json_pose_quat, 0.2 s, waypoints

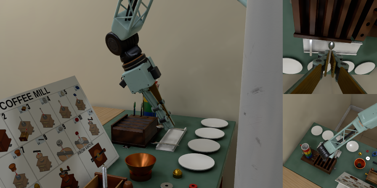R 871 285 72, 6 -46 -89, 96 -20 17, 6. Base. Camera -204 278 454, 96 9 -25, 9 -100 -1
{"arm": {"position": [0.871, 0.285, 0.072], "rotation": [0.205, 0.766, 0.597, -0.123], "gripper": 0.006}, "base": [0.000, 0.000, 0.000]}

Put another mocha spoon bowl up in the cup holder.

{"arm": {"position": [0.881, 0.286, 0.087], "rotation": [0.223, 0.766, 0.601, -0.042], "gripper": 0.000}, "base": [0.000, 0.000, -0.001]}
